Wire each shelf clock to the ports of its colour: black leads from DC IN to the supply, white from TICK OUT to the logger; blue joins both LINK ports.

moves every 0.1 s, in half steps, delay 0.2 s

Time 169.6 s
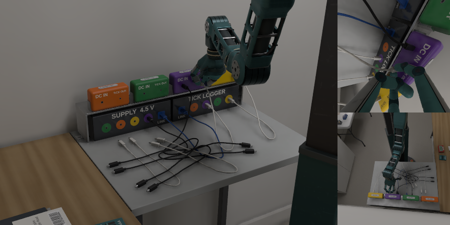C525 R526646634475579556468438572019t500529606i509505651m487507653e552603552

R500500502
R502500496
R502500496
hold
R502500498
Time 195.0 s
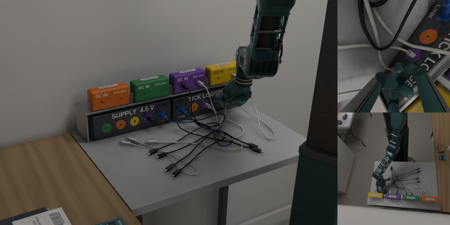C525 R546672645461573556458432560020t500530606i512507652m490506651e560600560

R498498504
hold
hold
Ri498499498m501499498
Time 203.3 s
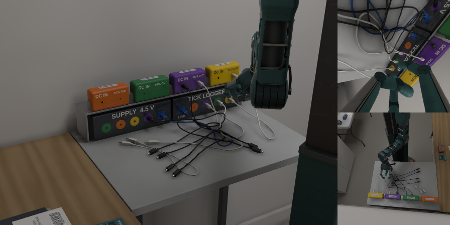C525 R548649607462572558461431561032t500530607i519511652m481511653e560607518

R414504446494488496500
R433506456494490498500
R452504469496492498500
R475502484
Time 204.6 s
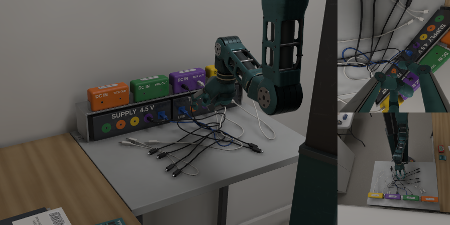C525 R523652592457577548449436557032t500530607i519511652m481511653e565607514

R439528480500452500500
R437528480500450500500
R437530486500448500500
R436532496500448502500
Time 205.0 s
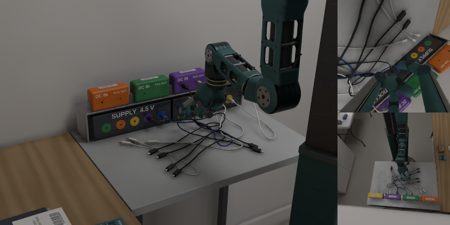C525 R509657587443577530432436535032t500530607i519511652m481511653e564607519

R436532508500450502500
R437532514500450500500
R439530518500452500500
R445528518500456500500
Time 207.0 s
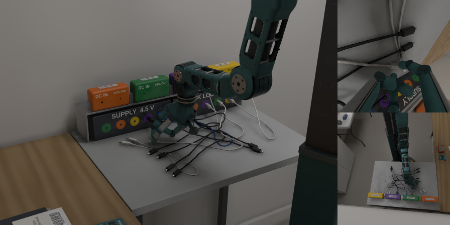C525 R488677587437578497422437497032t500530607i519511652m481511653e550606537

R500506500
hold
hold
Ri485491496m515491496
Ri484491495m516491495
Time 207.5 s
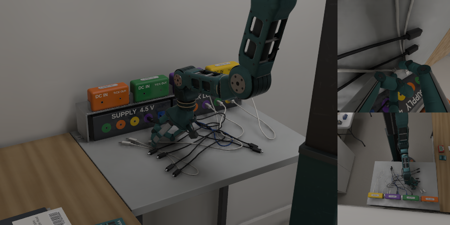C525 R488680587437578498422437497032t500530607i519511652m481511653e550606538

Ri484491494m516490494
Ri483490491m518490491
Ri482489490m519489489
hold
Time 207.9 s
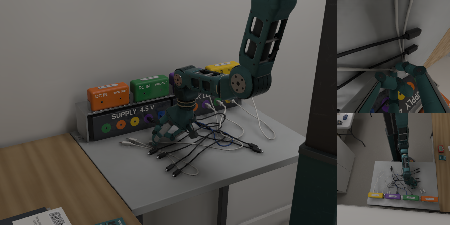C525 R488679587437578498422437497021t500530607i511507652m488507652e550606538

Ri482490489
Rt500500499
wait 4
R506484498500506500500
R512462497500512502500
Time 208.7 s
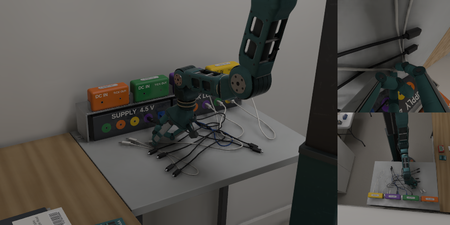C525 R488679587437578498422437497020t500530606i511506652m488507652e550606538

R518444501500524502500
R524438502500536502500
R526440506500546502500
R529446508500552502500
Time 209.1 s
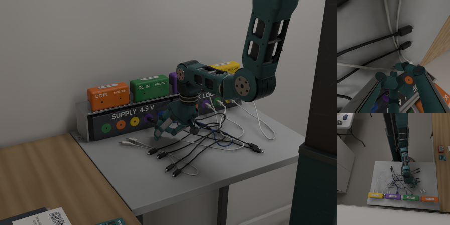C525 R490673587437577503423436504020t500530606i511506652m489507652e553607534

R527450512500554502500
R527450512500554502500
R527450512500554502500
R523452514500552502500
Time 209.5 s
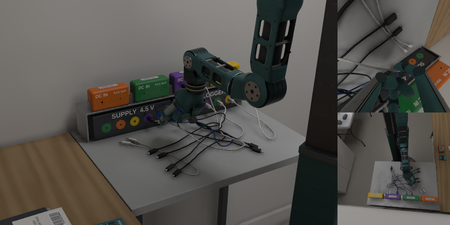C525 R496661589441576526430436530020t500530606i511506652m489507652e558607528

R514458525500548502500
R505466538502544500500
R493478547502534500500
R485488549500524500500
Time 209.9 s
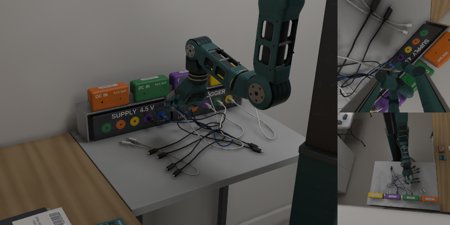C525 R501651593454576546446435553020t500530606i511506652m489507652e559607526

R481494545500518502500
R483496541500514502500
R484496537500510500500
R486496533500510500500
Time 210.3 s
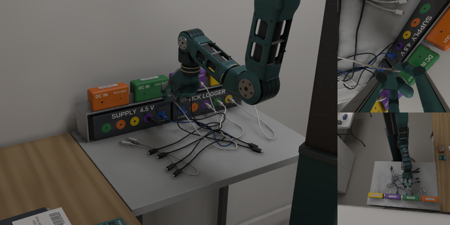C525 R498648604464575555459434563020t500530606i511506652m489507652e553607534

R491498521
hold
hold
hold
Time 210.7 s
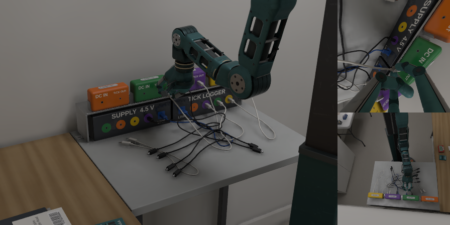C525 R496647610467575557463434565020t500530606i511506652m489507652e549606538

hold
hold
hold
hold
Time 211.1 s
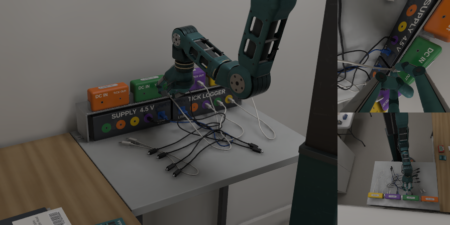C525 R496647610467575557463434565020t500530606i511506652m489507652e549606538

hold
R496498504498500498500
R494498506496500496500
R495498508
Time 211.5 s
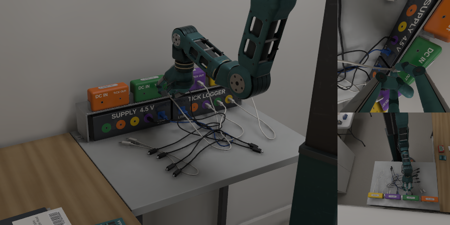C525 R496647610467575557463434565020t500530606i511506652m489507652e550606538

R495500508
hold
hold
hold
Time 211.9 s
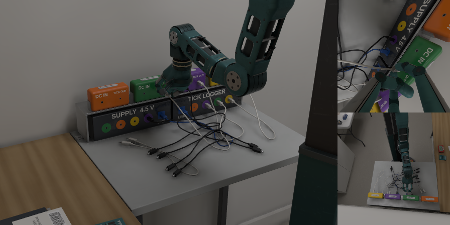C525 R495647611468577556462436566020t500530606i511506652m489507652e547605541

hold
R498500504
R498500506
R497500508
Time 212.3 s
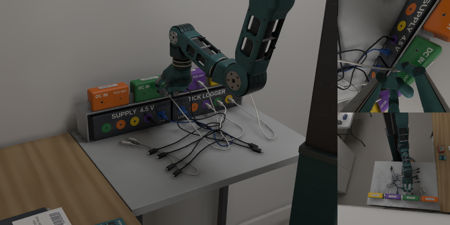C525 R495647611468577556462436566020t500530606i511506652m489507652e547605541

R497500508
R495498510
R493498513
R491500515
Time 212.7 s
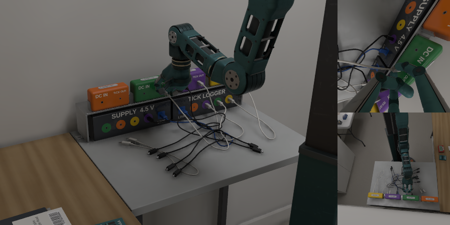C525 R494647613468577556461436566020t500530606i511506652m489507652e546605542

R491500517
R489500517
R489500517
R491500515
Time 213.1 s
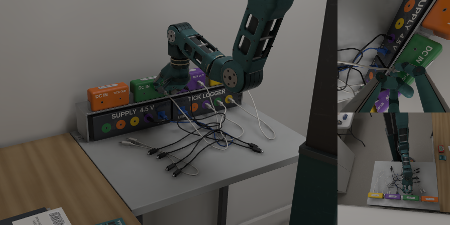C525 R493647615469577556461436567020t500530606i511506652m489507652e545604544

hold
hold
R498500504
R502500496
R504500496
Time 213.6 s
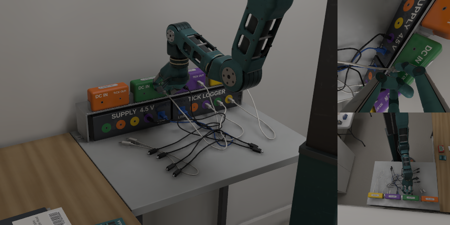C525 R493647615469577555461436567020t500530606i511506652m489507652e545604545

hold
hold
Rt500500501i500500498m501500498
R502500498t500500499i510506499m490506499
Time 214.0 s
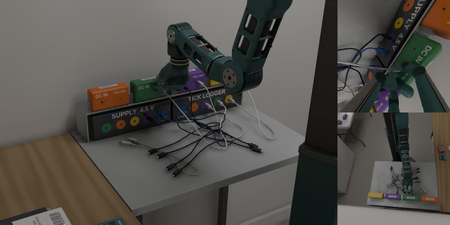C525 R493647615468577556462436566020t500530606i511506652m489507652e545604543

hold
Ri510506498m490506498
Ri505503501m496503501
Rt500500501i500500501m500500501
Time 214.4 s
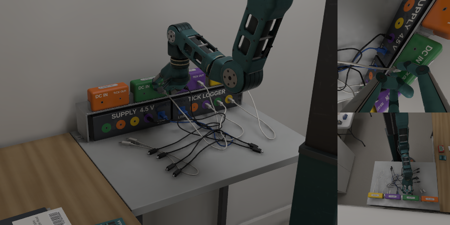C525 R494647614468577556462436566029t500530605i517510651m483510651e545604543

Ri497498502m503498502
hold
Rt500500501
hold
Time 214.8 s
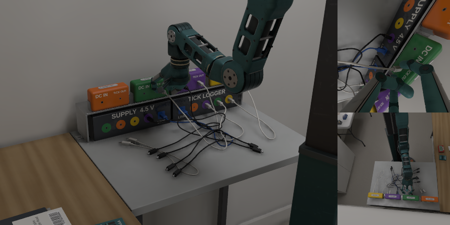C525 R494647614468577556462436566034t500530606i520512652m480512652e546604543

hold
R509494481
R519488461502500502500
R528486446
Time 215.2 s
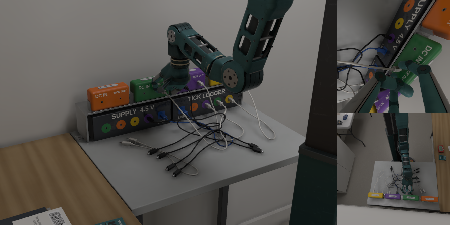C525 R494646613468577556462436566032t500530607i519511652m481511653e546605542

R528486438504498504500
R509500429502486502500
R487518421500472502500
R463536420500460500500
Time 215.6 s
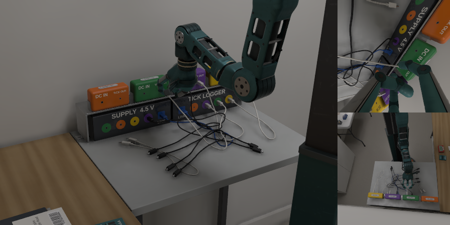C525 R499644600465575556460434564032t500530607i519511652m481511653e554607532

R449548427498454498500
R436560448498454496500
R428568473496456496500
R426570501496464496500
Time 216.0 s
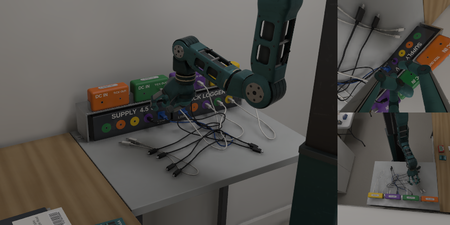C525 R489654586451576543442435549032t500530607i519511652m481511653e557607528

R431566519496472496500
R447552522496480496500
R463536517498486496500
R482518507500492498500
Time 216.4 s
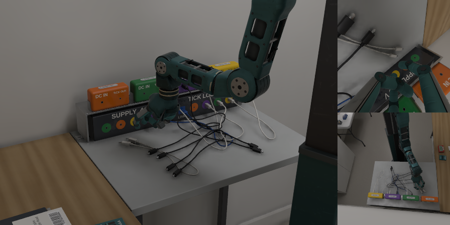C525 R475666587445578531432437538032t500530607i519511652m481511653e549606534

hold
hold
hold
R500500502
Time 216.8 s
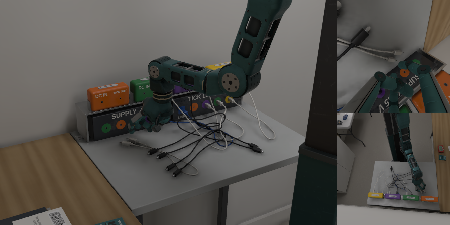C525 R472669588445579527429438535032t500530607i519511652m481511653e543605538

hold
hold
hold
Ri495497500m505497500
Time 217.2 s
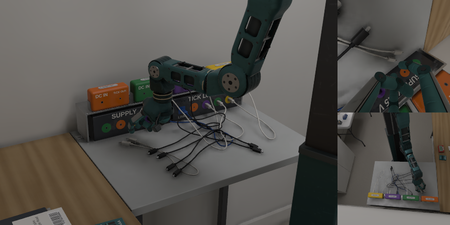C525 R472669588445579527429438535032t500530607i519511652m481511653e543605538

hold
hold
hold
hold
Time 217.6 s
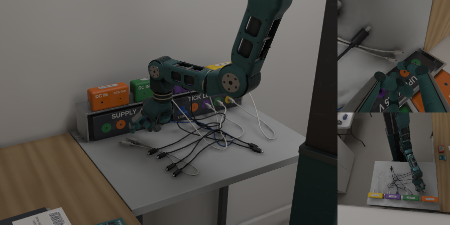C525 R472669588445579527429438535025t500530607i514508652m486508653e543605538

hold
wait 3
R496516500498504500500
R494530498498508500500
R494536498500510500500
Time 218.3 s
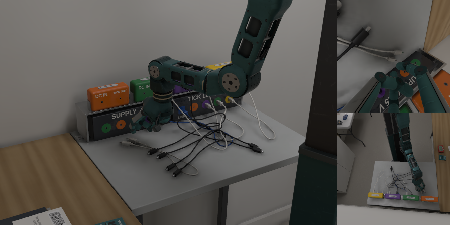C525 R472670588445579528430438535024t500530607i514508652m486508652e543605538

R494534500500508500500
R496530502
R498524502
R500514500
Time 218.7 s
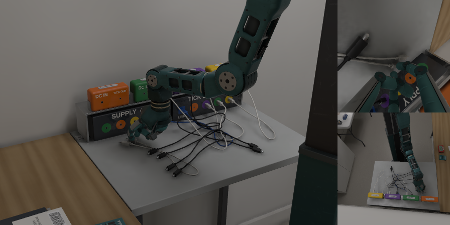C525 R471678588447579530432439540024t500530607i514508652m486508652e541604540

hold
R500502500i500500501
hold
Ri490494498m510494497
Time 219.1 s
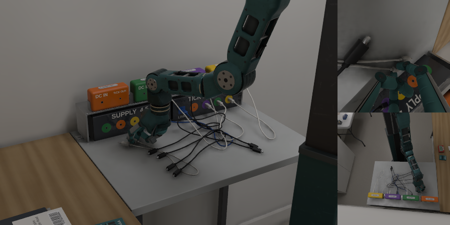C525 R471679588446579530432438540024t500530607i514508653m486508652e540604540

Ri481489490m518489491
hold
Ri484490490
hold
Rm515492491
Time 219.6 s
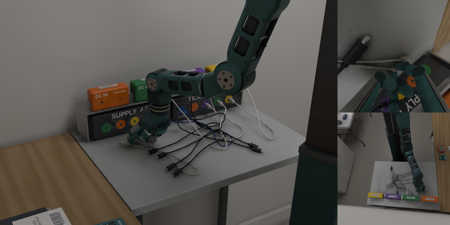C525 R470679589446579530432438540020t500530607i512507653m489506653e540604540

Rm515492491
Rm516492491
Ri484490490m516492491
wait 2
R510486495500502498500
R521468491500504500500
R541450485502510502500
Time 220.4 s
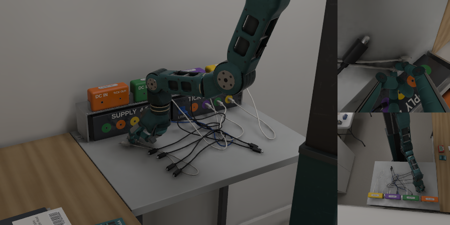C525 R470679589446579530432438540020t500530607i512507653m489506652e540604540

R563444484502516502500
R577442483502522502500
R581442484502524504500
R583446486502526504500
